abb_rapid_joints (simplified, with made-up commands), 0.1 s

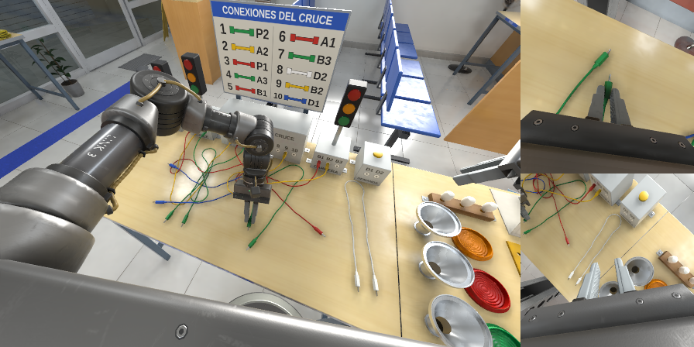R joints 143 71 -124 127 -68 18 -76, 442 -374 297, 30 30 -91, 71 -71 0, 26. L joints 89 7 -117 88 -69 32 168, 396 89 35, -54 2 -84, 3 100 0, 12. Torso joints 728. Base. Camera 125 12 618, 62 10 -78, 16 -99 0
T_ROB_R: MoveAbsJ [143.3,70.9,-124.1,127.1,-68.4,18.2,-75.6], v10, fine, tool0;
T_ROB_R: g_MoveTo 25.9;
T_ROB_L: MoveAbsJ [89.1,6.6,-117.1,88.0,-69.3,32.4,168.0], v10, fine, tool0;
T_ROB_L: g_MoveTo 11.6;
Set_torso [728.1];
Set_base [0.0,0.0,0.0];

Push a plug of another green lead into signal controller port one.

T_ROB_R: MoveAbsJ [143.2,71.0,-124.2,126.9,-68.4,18.2,-75.9], v10, fine, tool0;
T_ROB_L: MoveAbsJ [94.4,3.0,-120.1,82.7,-73.2,39.0,157.2], v300, fine, tool0;
T_ROB_L: g_MoveTo 0.0;
